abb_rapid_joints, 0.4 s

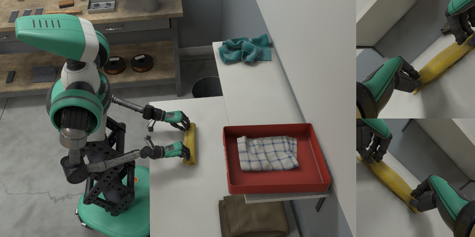R joints -19 10 -21 103 -57 -16 57, 426 -97 820, 57 4 -82, 80 19 57, 5, tips 16 32 125, 23 52 126, 3 51 128, -13 48 122, -28 48 110. L joints -15 10 -24 99 -56 -17 58, 441 73 819, 57 -7 -82, -79 21 -57, 4, tips 16 -33 125, 20 -53 126, 4 -52 126, -13 -48 122, -28 -49 109. Torso joints 366. Base. Camera 393 -1133 2241, 1 67 -74, 100 -7 -6
T_ROB_R: MoveAbsJ [-19.1,10.3,-21.3,102.6,-57.0,-16.3,57.5], vmax, fine, tool0;
T_ROB_R: g_MoveTo 5.0;
T_ROB_R: Set_thumb [16.4,31.7,125.0];
T_ROB_R: Set_index [22.5,52.2,126.3];
T_ROB_R: Set_middle [3.4,51.2,127.8];
T_ROB_R: Set_ring [-12.9,47.5,121.9];
T_ROB_R: Set_little [-27.8,48.4,109.5];
T_ROB_L: MoveAbsJ [-14.5,10.1,-24.5,99.2,-56.1,-17.0,58.2], vmax, fine, tool0;
T_ROB_L: g_MoveTo 4.5;
T_ROB_L: Set_thumb [16.3,-33.1,125.3];
T_ROB_L: Set_index [20.0,-52.9,126.3];
T_ROB_L: Set_middle [4.4,-52.2,125.8];
T_ROB_L: Set_ring [-12.8,-48.5,121.7];
T_ROB_L: Set_little [-27.7,-48.9,109.4];
Set_torso [365.8];
Set_base [0.0,0.0,0.0];

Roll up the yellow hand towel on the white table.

T_ROB_R: MoveAbsJ [-20.6,8.0,-19.4,101.6,-64.4,-13.2,62.5], vmax, fine, tool0;
T_ROB_R: g_MoveTo 0.6;
T_ROB_R: Set_thumb [17.0,49.4,120.0];
T_ROB_R: Set_index [19.7,41.4,122.4];
T_ROB_R: Set_middle [4.8,43.1,123.0];
T_ROB_R: Set_ring [-12.7,47.1,121.5];
T_ROB_L: MoveAbsJ [-16.0,8.2,-22.9,98.3,-62.2,-14.7,61.8], vmax, fine, tool0;
T_ROB_L: g_MoveTo 0.5;
T_ROB_L: Set_thumb [16.2,-53.1,119.1];
T_ROB_L: Set_index [20.4,-40.5,122.0];
T_ROB_L: Set_middle [4.6,-47.4,123.4];
T_ROB_L: Set_ring [-12.5,-47.9,121.6];
T_ROB_L: Set_little [-27.7,-49.1,109.4];
Set_base [-0.1,0.0,0.0];
